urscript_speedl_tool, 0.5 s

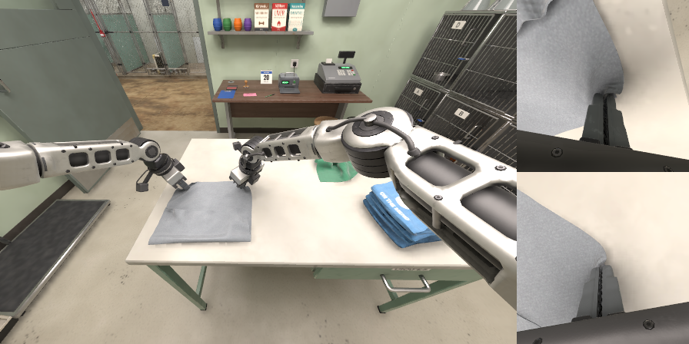R -62 476 442, -25 94 24, 69 0 73, 2. L -272 476 434, 20 96 22, -72 -1 69, 2. Base. Head 0 43. Camera 1333, 0 68 73, 100 0 0

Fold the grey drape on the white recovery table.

speedl(in_tool([-0.002, -0.029, -0.082, -0.01, 0.17, -0.46]), a=5) # right
rq_move(250) # right
speedl(in_tool([0.008, -0.025, -0.083, -0.03, -0.16, 0.46]), a=5) # left
rq_move(255) # left
set_base([0.000, 0.000, 0.000])
set_head([0.00, 0.00])
